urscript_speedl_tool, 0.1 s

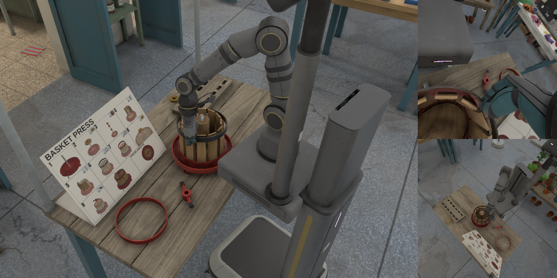R -55 929 943, 10 93 34, -16 36 -92, 0, tips 13 34 103, 16 44 103, 4 46 104. Base. Camera 1108, 0 70 71, 100 0 0

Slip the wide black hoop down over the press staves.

speedl(in_tool([0.002, 0.005, 0.020, 0.12, -0.03, -0.01]), a=5)
rq_move(255)
set_thumb([0.000, 0.000, 0.000])
set_index([0.000, 0.000, 0.000])
set_middle([0.000, 0.000, 0.000])
set_base([0.000, 0.000, 0.00])
